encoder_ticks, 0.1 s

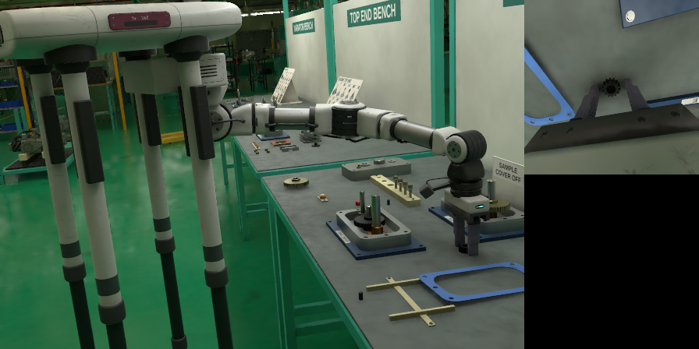R joints 34 86 94 62 91 84 110, 519 -590 834, 0 -1 -100, 43 90 0, 47. Torso joints 637. Base. Camera -461 -1304 1309, 53 82 -23, 83 -56 -9
2432,3032,3122,2751,3086,3005,3294,47,637,0,0,2048

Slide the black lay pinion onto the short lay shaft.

2432,3032,3122,2754,3086,3005,3292,7,637,0,0,2048
